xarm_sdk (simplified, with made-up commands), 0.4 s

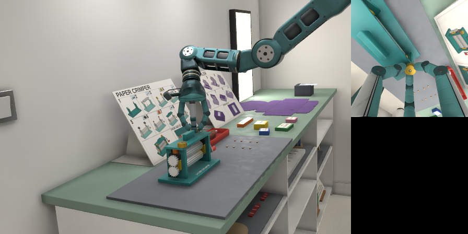R 569 -134 996, 0 0 -100, -4 -100 0, 20, tips 0 -17 151, 17 10 151, -16 9 151. Base. Camera 561 1089 1277, 6 -98 -19, -100 -4 -7
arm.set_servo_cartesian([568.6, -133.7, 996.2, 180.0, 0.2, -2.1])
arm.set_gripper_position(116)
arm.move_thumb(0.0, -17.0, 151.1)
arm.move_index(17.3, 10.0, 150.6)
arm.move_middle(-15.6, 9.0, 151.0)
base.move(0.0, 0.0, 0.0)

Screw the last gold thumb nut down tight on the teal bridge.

arm.set_servo_cartesian([569.0, -135.7, 997.0, 180.1, 0.1, -29.7])
arm.set_gripper_position(30)
arm.move_thumb(0.0, 10.0, 134.0)
arm.move_index(-15.6, -8.9, 125.6)
arm.move_middle(18.5, -11.0, 124.0)
